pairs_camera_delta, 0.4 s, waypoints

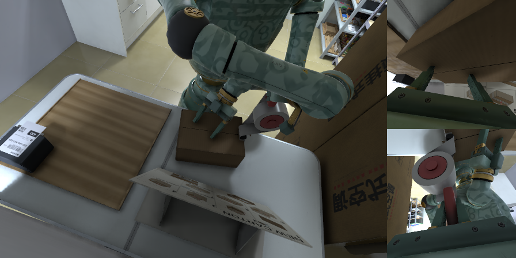R 240 -103 592, -6 -18 98, -99 -11 -8, 22. L 42 -7 745, -54 76 37, 68 65 -34, 80. Base. Camera 723, 12 -56 -82

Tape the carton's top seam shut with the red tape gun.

R: position x=-1 y=+4 z=+4 rotation rx=+0.1 ry=+0.1 rz=-0.1 grip=-21 | L: position x=+0 y=+4 z=+5 rotation rx=+0.7 ry=+0.3 rz=-0.3 grip=+1 | base forward=+0 left=+0 turn_left=+0.0
